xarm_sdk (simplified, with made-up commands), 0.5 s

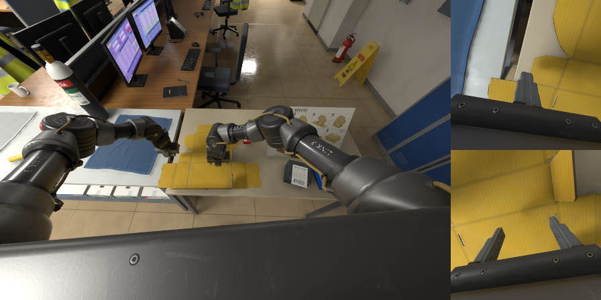R 523 -1 59, 21 -2 -98, -8 -100 0, 80. L 594 256 62, 21 -2 -98, -7 -100 0, 0. Base. Head -4 57. Camera 120 -4 812, 54 -4 -84, -8 -100 0
right.set_servo_cartesian([523.4, -0.9, 58.9, 179.8, -12.0, -4.3])
right.set_gripper_position(622)
left.set_servo_cartesian([594.3, 256.2, 61.7, 179.9, -11.9, -4.2])
left.set_gripper_position(0)
base.move(0.0, 0.0, 0.0)
head.move(-4.4, 57.3)

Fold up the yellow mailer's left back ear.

right.set_servo_cartesian([523.6, -1.9, 58.7, 179.8, -12.0, -4.3])
left.set_servo_cartesian([595.8, 257.5, 58.9, 180.1, -12.1, -4.2])
